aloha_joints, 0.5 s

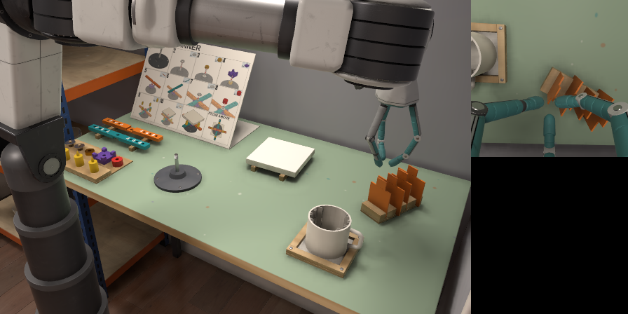R joints 81 74 -92 98 84 -78 49, 528 -514 165, 4 -1 -100, 92 -40 4, 17, tips 0 -15 200, 13 8 199, -13 7 199. Torso joints 460. Base. Camera -327 -722 651, 70 51 -51, 59 -81 0
[1.410, 1.290, -1.608, 1.718, 1.463, -1.358, 0.854, 0.10, 0.000, -0.015, 0.200, 0.013, 0.008, 0.199, -0.013, 0.007, 0.199, 0.460, 0.000, 0.000, 0.000]

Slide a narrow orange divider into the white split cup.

[1.368, 1.258, -1.620, 1.673, 1.437, -1.296, 0.849, 0.10, 0.000, -0.015, 0.200, 0.013, 0.007, 0.199, -0.013, 0.007, 0.199, 0.460, 0.000, 0.000, 0.000]
